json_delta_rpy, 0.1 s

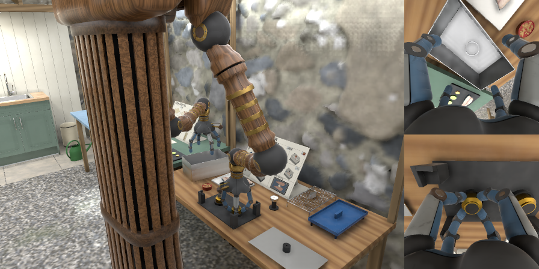R 361 -103 35, 0 1 -100, 77 64 0, 42, tips 0 -30 178, 31 0 178, 0 31 178, -30 0 177. L 576 363 177, 0 0 -100, -29 -96 0, 176, tips 0 98 179, 97 0 179, 0 -97 179, -98 0 179. Base. Camera -583 -957 862, 62 72 -32, 75 -66 -4

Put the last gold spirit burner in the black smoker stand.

{"right": {"grip": 0.14, "thumb": {"thumb_x": 0.0, "thumb_y": -2.5, "thumb_z": 2.4}, "index": {"index_x": 3.0, "index_y": -0.6, "index_z": 3.4}, "middle": {"middle_x": -0.2, "middle_y": 3.4, "middle_z": 3.8}, "ring": {"ring_x": -3.3, "ring_y": 0.1, "ring_z": 3.3}}, "left": {"position": {"x": 0.1, "y": 0.1, "z": -2.4}}}
